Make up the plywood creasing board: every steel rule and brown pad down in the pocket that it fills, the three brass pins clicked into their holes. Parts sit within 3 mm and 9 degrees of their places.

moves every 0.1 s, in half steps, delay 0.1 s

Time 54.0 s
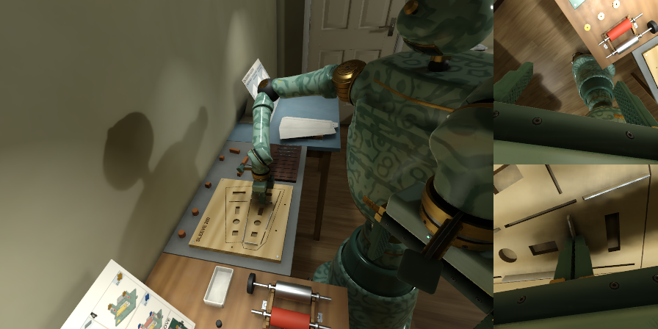C537 R501686434500600500524500597002e513597497 L545582291500600501457499590110e614541276

hold
hold
R502502500500500500512
hold
hold
hold
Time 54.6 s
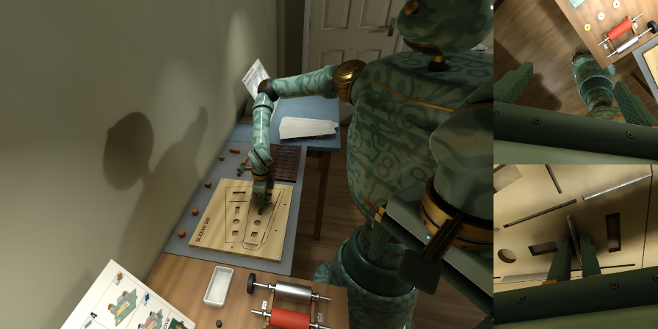C537 R501686434501600500524499597014e513597496 L545582291500600501457499590110e614541276

R500490500
R500472500
R505464514500500500503
R515468539
R528480566
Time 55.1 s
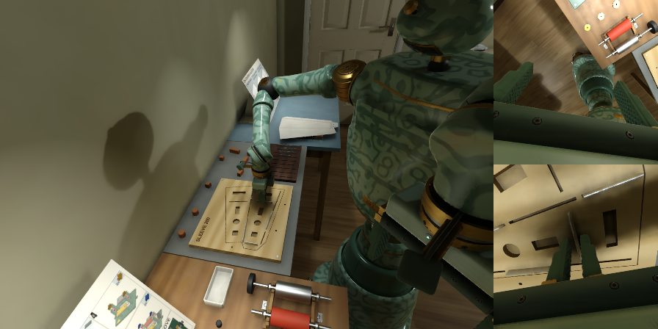C537 R501682434500600500524500597014e514595498 L545582291500600501457499590110e614541276

R535490583
R538494593
R538496595
R538498595
R538500595
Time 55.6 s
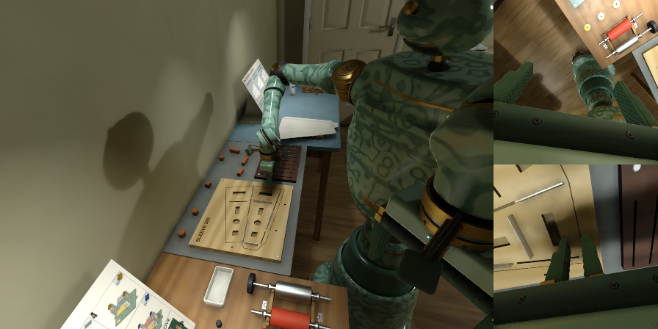C537 R510678456500600500524500597017e529586515 L545582291500600501457499590110e614541276

R538500595
R538500597
R538500597e573456530
R536500595e570458524
R536502595e564458517
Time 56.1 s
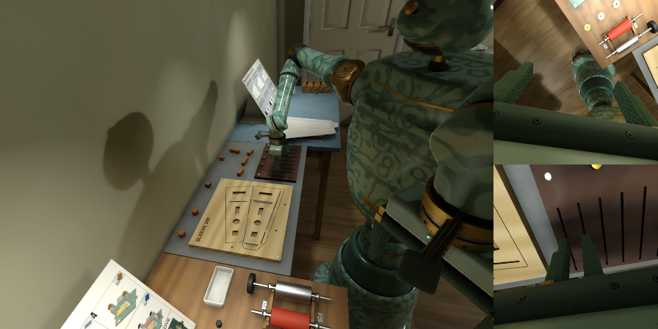C537 R520678481501600500524500597017e548573526 L545582291500600501457499590110e614541276

R538504595e557460511
R536504589e551466508
R531506578
R523510558
R513514537
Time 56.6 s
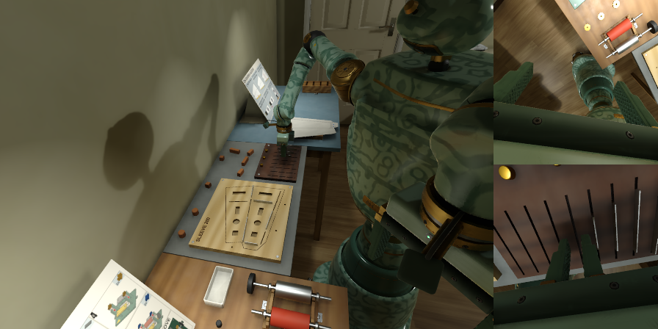C537 R530679505501600500524500597017e562564529 L545582291500600501457499590110e614541276

R508512519
hold
hold
R500500500
hold
R500504500
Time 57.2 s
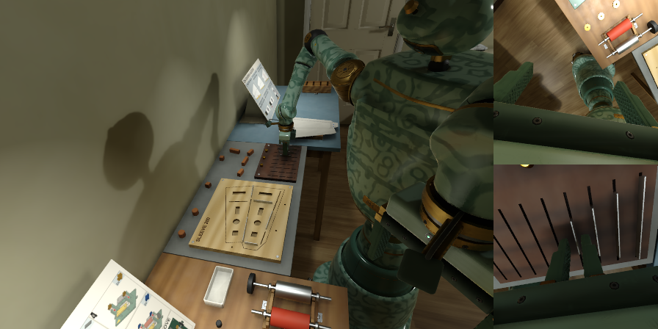C537 R532681510501600500524499597017e563564529 L545582291500600501457499590110e614541276

R502508500
R502512500
R500518500
R500518500
R500512498
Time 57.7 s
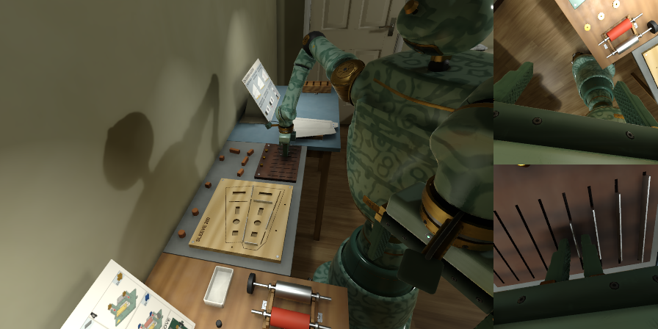C537 R532684510501600501524499597017e561566529 L545582291500600501457499590110e614541276

R500506500
hold
hold
R502500500500500500483
hold
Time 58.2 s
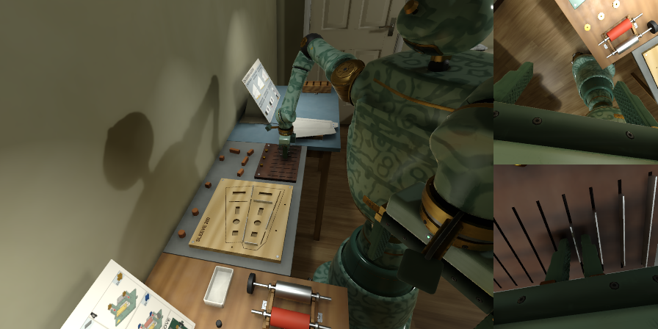C537 R532686510501600501524499597017e559567529 L545582291500600501457499590110e614541276

hold
hold
R500496500
R500480500
R500462498500498500500
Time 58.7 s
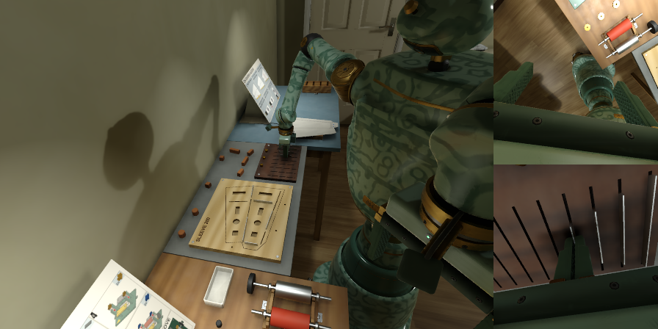C537 R532686510501600501524499597002e559567529 L545582291500600501457499590110e614541276

R497450484500494500500e532476501
R491452463500488500500
R482468431500476500500
R476484406500466500500
R471494394500462500500
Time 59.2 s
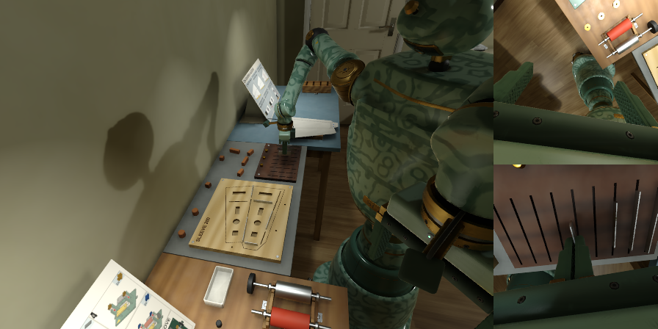C537 R530676502501600501514499599002e563562529 L545582291500600501457499590110e614541276

R471498392500462500500
R473498392500462500500
R473498392500462500500
R471498392498460500500
R471498392498460500500
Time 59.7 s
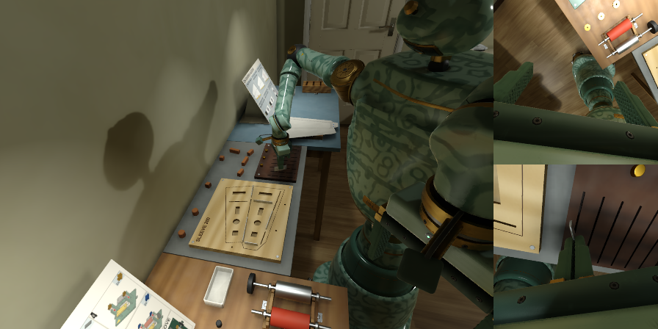C537 R522675474501600501479499598002e545575525 L545582291500600501457499590110e614541276

R471498392500462500500
R471500392500462500500
R471500392500462500500e417548423
R473500392498462500500
R471498392498462502500
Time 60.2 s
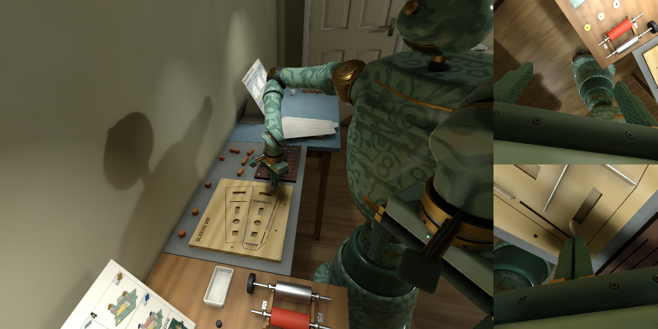C537 R513675442501600501443500582002e523590510 L545582291500600501457499590110e614541276

R473500392500462502500
R473500392500462500500
R471500392498462500500
R471502392498462500500
R473502394498462502500
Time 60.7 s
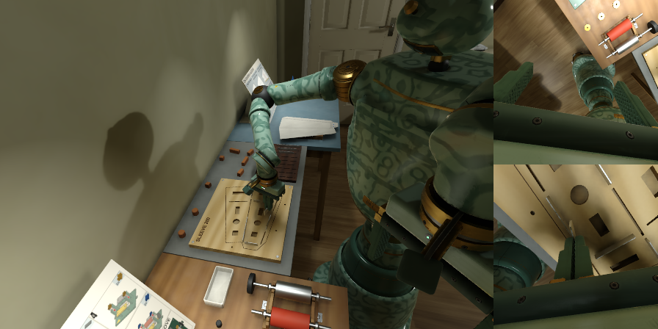C537 R506676416501600501420500560002e507599485 L545582291500600501457499590110e614541276

R476504406498466502500
R479506423498472500500
R485510447498482500500
R491514471500490502500
R497510488500496502500
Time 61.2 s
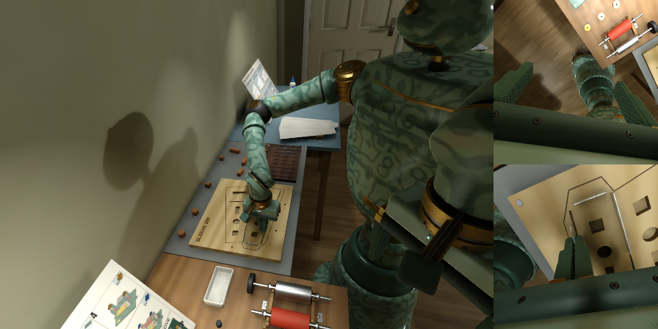C537 R500678393501600501406501535002e502603463 L545582291500600501457499590110e614541276

R500504498
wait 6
R500498502
hold
hold
hold
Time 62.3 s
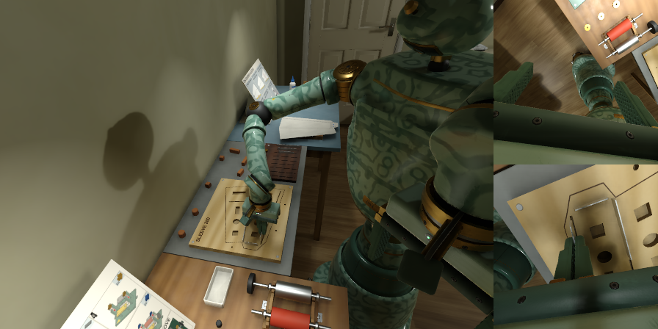C537 R500679392500600501406500534002e502604462 L545582291500600501457499590110e614541276

R502508500
R502518500
R502520502
R500514502
R500512500
R500512500
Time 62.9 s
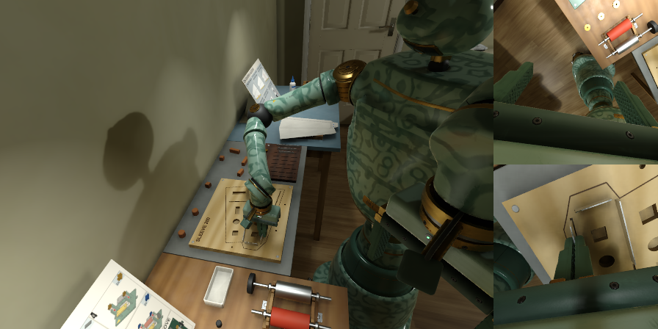C537 R500682392500600501406500534002e503606461 L545582291500600501457499590110e614541276

R500514500
R500514500
hold
R502502502
hold
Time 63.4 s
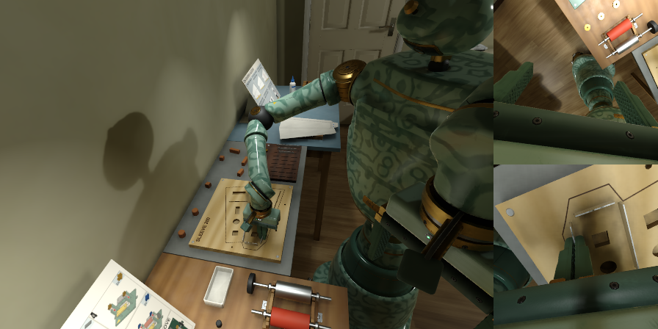C537 R500686392500600501406500534002e504607460 L545582291500600501457499590110e614541276

hold
R500502500500500500512
hold
hold
hold
R502488500
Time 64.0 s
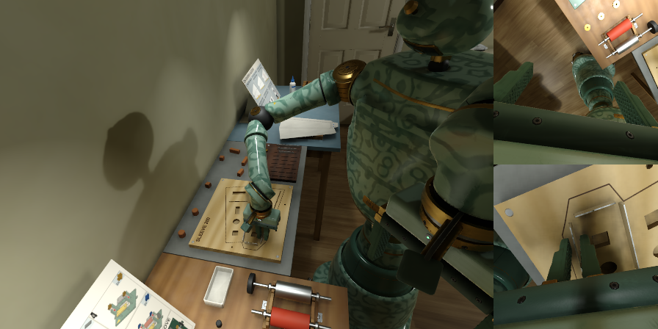C537 R500686392500600501406500534014e504608460 L545582291500600501457499590110e614541276

R502472502
R506464518500504500503
R512470543500514500500
R518480571500524500500
R524490590500530498500
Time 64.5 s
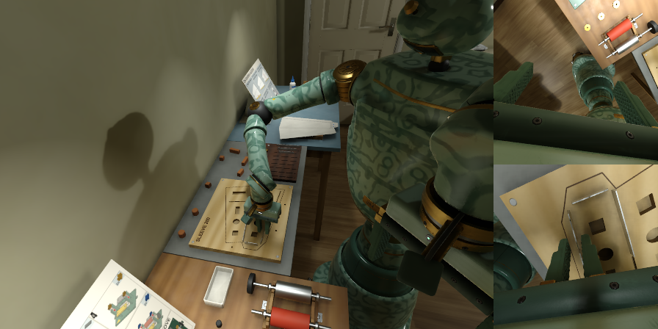C537 R501680396500600501408500538017e503604465 L545582291500600501457499590110e614541276

R529496600500532498500
R529498604500534500500
R529498604502534500500
R529498602502534498500
R529500602500534498500
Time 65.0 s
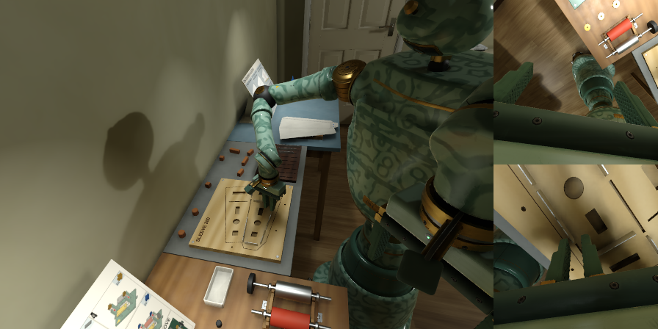C537 R508678422500600500423500563017e510599490 L545582291500600501457499590110e614541276

R527500602500534500500
R527500602502534500500
R529500602502534498500
R529500602500534498500
R527500602500534500500
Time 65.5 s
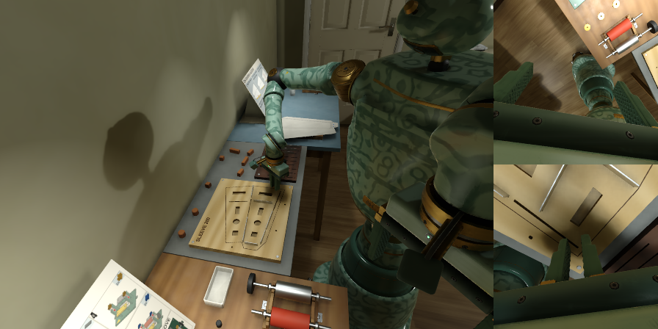C537 R515678449500600501446500584017e526590512 L545582291500600501457499590110e614541276

R527500602500534500500
R527500602500534500500
R529500602500534500500
R529500602502534500500e569446528
R527502602502534500500e564454521
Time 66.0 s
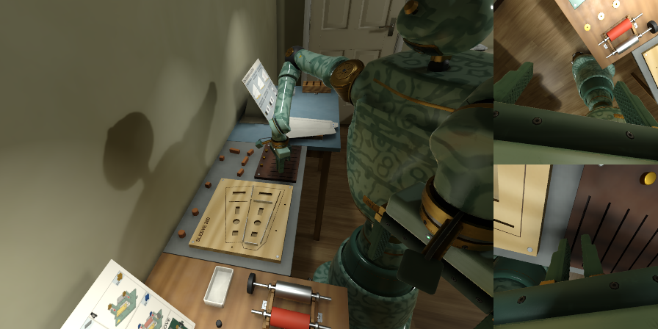C537 R522678476500600500475500597017e545574525 L545582291500600501457499590110e614541276

R525502600500534500500e559456515
R527502602500534500500e553456510
R527502602500534500500e545462504
R526504594500532500500e538472503
R523506582500528500500
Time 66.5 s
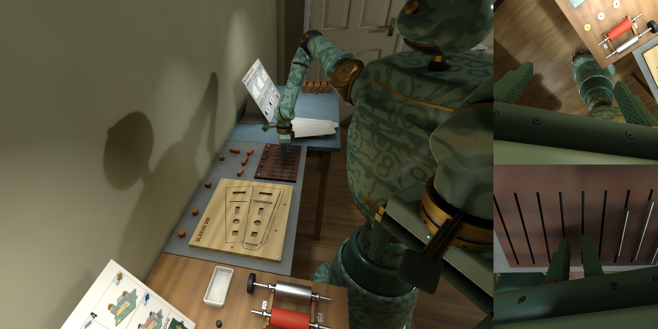C537 R530679503501600500506499600017e560563528 L545582291500600501457499590110e614541275

R517508563500520500500
R509512539502514500500
R506512520
hold
R502502502500500500500
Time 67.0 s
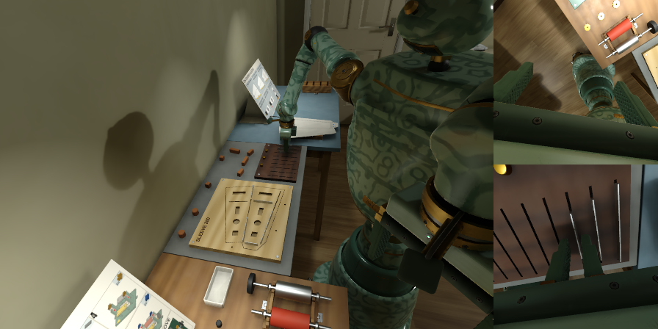C537 R534681517501600501523499597017e562561528 L545582291500600501457499590110e614541276

hold
hold
R500504500
R500512500
R500518500
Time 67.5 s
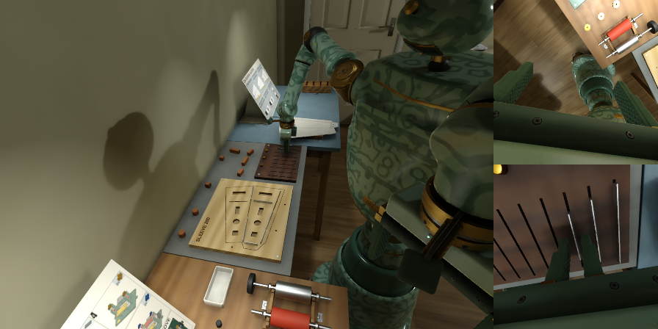C537 R534682518501600501523499597017e562561528 L545582291500600501457499590110e614541276

R500518500
R500516500
R500510500
hold
hold
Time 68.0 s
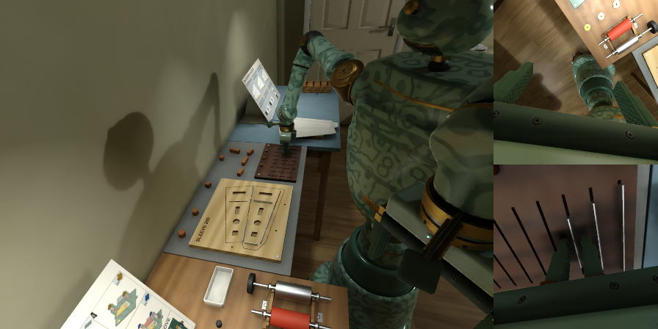C537 R534686518501600501523499597017e559564528 L545582291500600501457499590110e614541276

hold
R502500500500500500483
hold
R500500500
hold
R500488500
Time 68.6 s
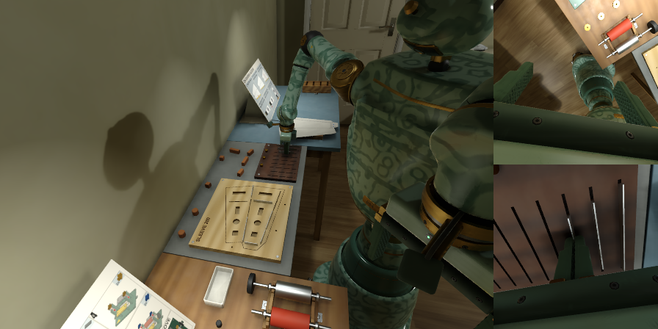C537 R534686518501600501523499597002e559564528 L545582291500600501457499590110e614541276

R500470500
R496456494
R488450479
R470458456500498500500e510488499
R452476430500494500500e482514500
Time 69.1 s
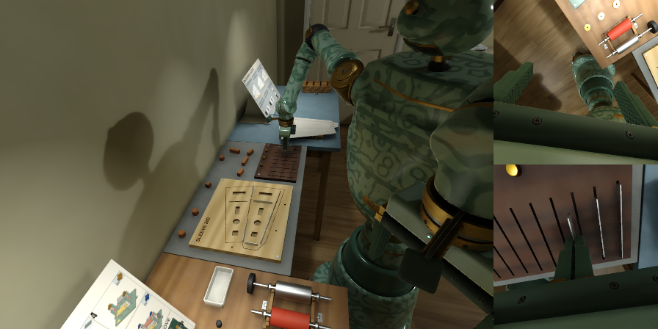C537 R532677515501600501523499597002e563559528 L545582291500600501457499590110e614541276

R438490413500492500500e460534499
R434496407500492500500
R434496407498494500500
R438498409498494500500
R438498409500492500500
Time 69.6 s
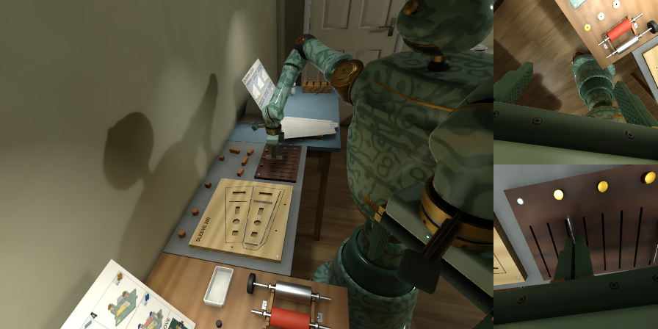C537 R515675492501600501517499598002e553567527 L545582291500600501457499590110e614541276

R436498407500492500500
R434498407500494502500
R436500409500494502500
R436500409498494500500
R436500409498492500500
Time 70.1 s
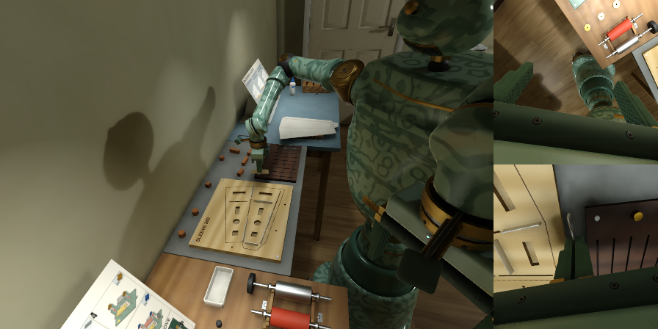C537 R498675467501600501511499599002e535581520 L545582291500600501457499590110e614541276

R436502409500492502500e430544436
R436502407500494502500
R439502415500494502500
R450504426500494500500
R461508445
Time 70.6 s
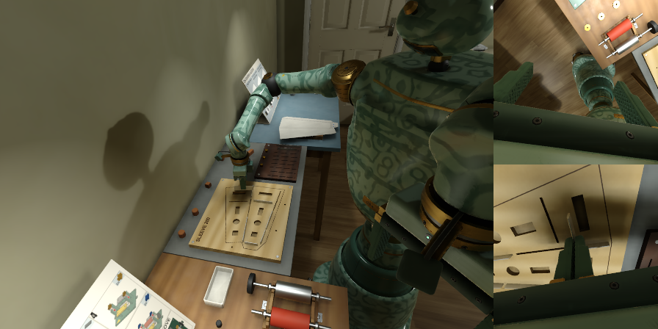C537 R481676444501600501505499600002e517593503 L545582291500600501457499590110e614541276

R475514466500498502500
R489514483
hold
R500500500
hold
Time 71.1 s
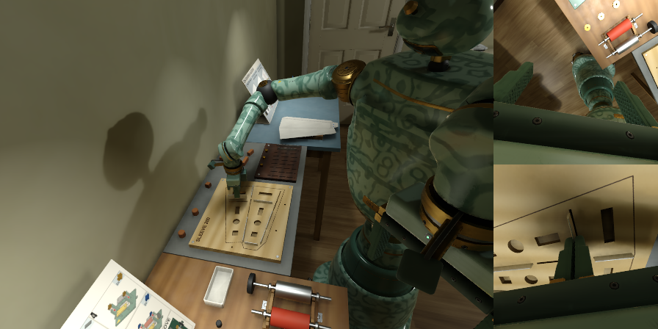C537 R477679437500600501503499600002e512597494 L545582291500600501457499590110e614541276

hold
R502510502
R502518502
R502518502
R500514500
R500512500
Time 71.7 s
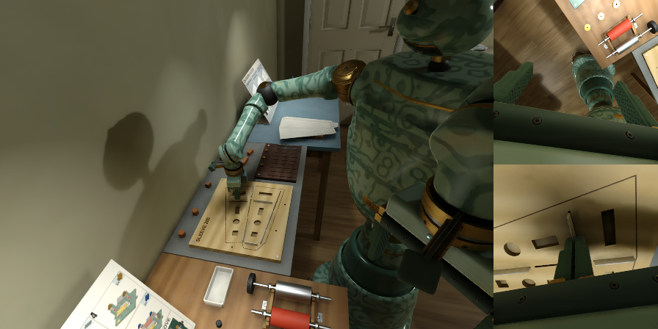C537 R477682437500600501503499600002e512599494 L545582291500600501457499590110e614541276

R502512500
R502514500
R500514500
hold
R500502500
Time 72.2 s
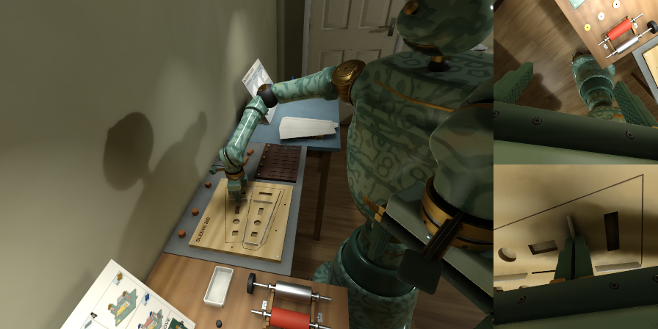C537 R477686437500600501503499600002e512600493 L545582291500600501457499590110e614541276

hold
hold
R500500502500500500512
hold
hold
hold
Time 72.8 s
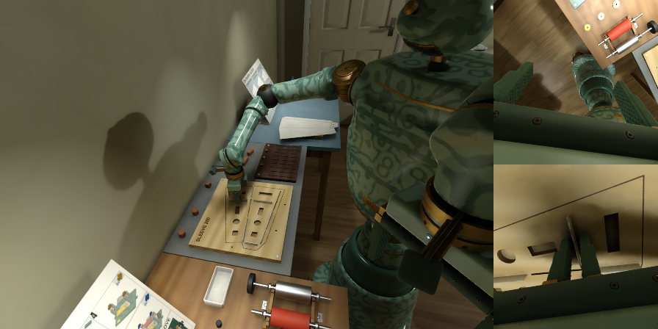C537 R477686437500600501503499600014e512601493 L545582291500600501457499590110e614541276

R502488500
R502472500
R509464511500500500503
R525470536500502500500
R541480561500504500500
